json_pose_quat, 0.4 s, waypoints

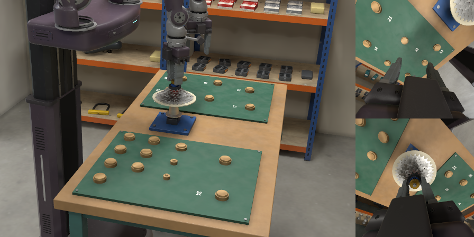R 341 -23 165, 0 0 -100, -79 62 0, 34. L 345 217 197, 1 0 -100, -83 -56 -1, 67. Base. Camera 863 -1600 793, -28 86 -42, 95 32 4
{"right": {"position": [0.341, -0.023, 0.165], "rotation": [0.000, 0.438, -0.899, -0.001], "gripper": 0.034}, "left": {"position": [0.345, 0.217, 0.197], "rotation": [0.001, -0.884, 0.468, -0.004], "gripper": 0.067}, "base": [0.000, 0.000, 0.000]}

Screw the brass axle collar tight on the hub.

{"right": {"position": [0.342, -0.020, 0.166], "rotation": [-0.002, 0.765, -0.643, 0.001]}, "left": {"rotation": [0.002, -0.884, 0.468, -0.003]}}
